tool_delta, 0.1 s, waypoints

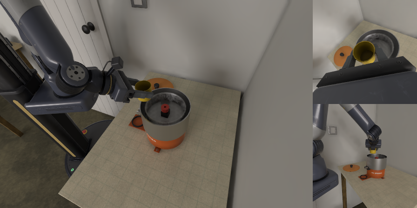R -61 363 396, 75 55 36, 44 -1 -90, 55. Camera 621, -5 74 67, 100 6 0

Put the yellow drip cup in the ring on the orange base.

R447442477497499502495
